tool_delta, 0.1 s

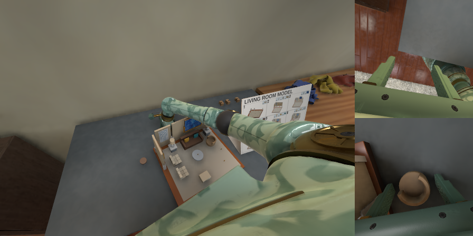R -79 628 435, -20 97 -11, -44 1 90, 77. L -433 330 11, 0 100 0, 95 1 31, 70. Base. Head -30 49. Camera 650, 0 75 66, 100 0 0

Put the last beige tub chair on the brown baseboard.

R500500500500500500500 L500500500 B500500500
